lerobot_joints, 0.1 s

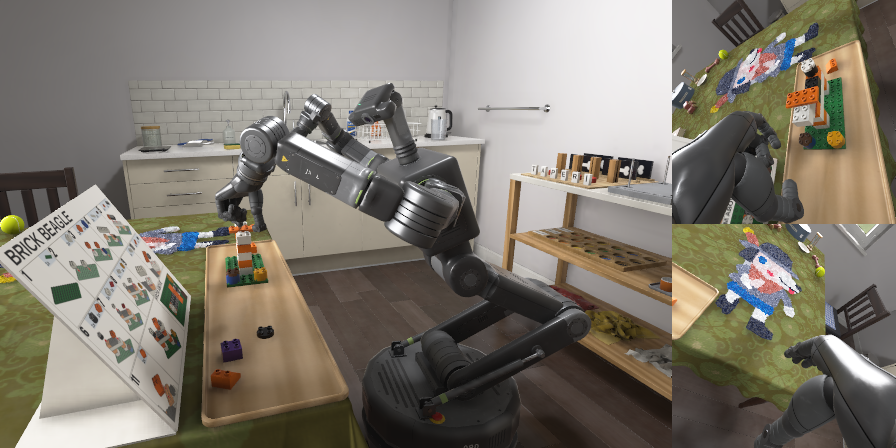R joints 146 62 -79 120 -87 98 -121, 473 -243 207, 0 0 -100, 100 0 0, 96, tips 15 -12 123, 21 106 124, 4 106 125, -13 107 122, -28 104 102. L joints 130 64 -82 85 114 -82 -26, 581 329 154, -1 0 -100, -62 79 0, 26, tips 17 -18 107, 16 -75 108, 6 -43 74, -10 -40 65, -22 -40 59. Torso joints 69. Base. Camera 507 1195 403, -13 -96 -27, -99 14 -2
{"right_j1.pos": 145.8, "right_j2.pos": 62.0, "right_j3.pos": -79.1, "right_j4.pos": 120.4, "right_j5.pos": -86.9, "right_j6.pos": 97.9, "right_j7.pos": -121.4, "right_grip.pos": 100, "right_thumb_x.pos": 15.0, "right_thumb_y.pos": -12.0, "right_thumb_z.pos": 123.1, "right_index_x.pos": 21.1, "right_index_y.pos": 105.7, "right_index_z.pos": 124.2, "right_middle_x.pos": 4.0, "right_middle_y.pos": 106.3, "right_middle_z.pos": 125.3, "right_ring_x.pos": -12.5, "right_ring_y.pos": 106.7, "right_ring_z.pos": 121.6, "right_little_x.pos": -28.1, "right_little_y.pos": 104.4, "right_little_z.pos": 102.2, "left_j1.pos": 130.2, "left_j2.pos": 63.7, "left_j3.pos": -82.1, "left_j4.pos": 84.5, "left_j5.pos": 113.7, "left_j6.pos": -82.4, "left_j7.pos": -26.0, "left_grip.pos": 27, "left_thumb_x.pos": 16.8, "left_thumb_y.pos": -18.3, "left_thumb_z.pos": 106.7, "left_index_x.pos": 16.2, "left_index_y.pos": -75.4, "left_index_z.pos": 107.9, "left_middle_x.pos": 6.5, "left_middle_y.pos": -43.2, "left_middle_z.pos": 74.1, "left_ring_x.pos": -9.7, "left_ring_y.pos": -40.1, "left_ring_z.pos": 65.4, "left_little_x.pos": -21.6, "left_little_y.pos": -39.8, "left_little_z.pos": 58.7, "t1.pos": 69.2, "forward.pos": 0.0, "left.pos": 0.0, "turn_left.pos": 0.0}

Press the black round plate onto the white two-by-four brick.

{"right_j1.pos": 145.7, "right_j2.pos": 62.0, "right_j3.pos": -79.2, "right_j4.pos": 120.4, "right_j5.pos": -87.0, "right_j6.pos": 97.9, "right_j7.pos": -121.5, "right_grip.pos": 100, "right_thumb_x.pos": 14.9, "right_thumb_y.pos": -12.0, "right_thumb_z.pos": 123.1, "right_index_x.pos": 21.1, "right_index_y.pos": 105.6, "right_index_z.pos": 124.2, "right_middle_x.pos": 3.9, "right_middle_y.pos": 106.3, "right_middle_z.pos": 125.3, "right_ring_x.pos": -12.6, "right_ring_y.pos": 106.7, "right_ring_z.pos": 121.6, "right_little_x.pos": -28.2, "right_little_y.pos": 104.3, "right_little_z.pos": 102.2, "left_j1.pos": 130.3, "left_j2.pos": 68.5, "left_j3.pos": -82.0, "left_j4.pos": 86.9, "left_j5.pos": 109.7, "left_j6.pos": -81.3, "left_j7.pos": -20.3, "left_grip.pos": 27, "left_thumb_x.pos": 16.3, "left_thumb_y.pos": -17.8, "left_thumb_z.pos": 106.8, "left_index_x.pos": 16.2, "left_index_y.pos": -75.1, "left_index_z.pos": 107.1, "left_middle_x.pos": 6.5, "left_middle_y.pos": -43.2, "left_middle_z.pos": 74.3, "left_ring_x.pos": -9.7, "left_ring_y.pos": -40.1, "left_ring_z.pos": 65.5, "left_little_x.pos": -21.4, "left_little_y.pos": -39.9, "left_little_z.pos": 59.0, "t1.pos": 68.8, "forward.pos": 0.0, "left.pos": 0.0, "turn_left.pos": 0.0}
